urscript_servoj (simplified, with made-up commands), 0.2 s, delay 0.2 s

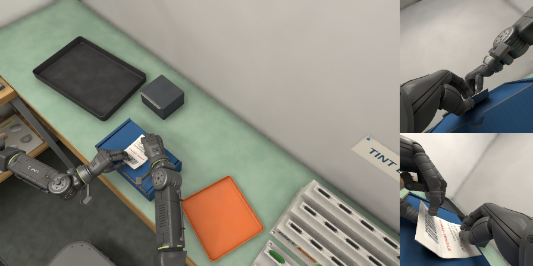R joints 57 38 -66 86 110 -24 -40, 605 -34 97, 22 56 -80, 50 64 59, 1, tips 13 34 104, 18 47 105, 3 48 105, -10 48 102, -23 50 92. L joints 41 29 -78 116 -45 -62 96, 517 -29 109, 76 -36 -54, -57 3 -82, 7, tips 14 -30 103, 20 -50 105, 6 -49 103, -8 -36 47, -18 -35 42. Torso joints 806. Base. Camera 318 -401 981, 44 24 -87, 59 -81 7
right: servoj([0.9941, 0.6601, -1.1538, 1.4956, 1.9154, -0.4177, -0.6952])
right: rq_move(253)
right: set_thumb([0.013, 0.034, 0.104])
right: set_index([0.018, 0.047, 0.105])
right: set_middle([0.003, 0.048, 0.105])
right: set_ring([-0.010, 0.048, 0.102])
right: set_little([-0.023, 0.050, 0.092])
left: servoj([0.7227, 0.5072, -1.3585, 2.0289, -0.7779, -1.0830, 1.6775])
left: rq_move(234)
left: set_thumb([0.014, -0.030, 0.103])
left: set_index([0.020, -0.050, 0.105])
left: set_middle([0.006, -0.049, 0.103])
left: set_ring([-0.008, -0.036, 0.047])
left: set_little([-0.018, -0.035, 0.042])
set_torso([0.806])
set_base([0.000, 0.000, 0.0000])

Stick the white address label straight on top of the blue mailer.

right: servoj([0.9905, 0.6560, -1.1526, 1.4881, 1.9174, -0.4203, -0.7025])
right: rq_move(205)
right: set_thumb([0.010, 0.018, 0.107])
right: set_index([0.018, 0.047, 0.106])
right: set_middle([0.003, 0.048, 0.106])
left: servoj([0.7197, 0.5105, -1.3603, 2.0428, -0.7776, -1.0918, 1.6710])
left: rq_move(230)
left: set_thumb([0.013, -0.029, 0.103])
left: set_index([0.020, -0.049, 0.105])
left: set_ring([-0.009, -0.035, 0.047])
set_base([0.000, 0.000, -0.0004])
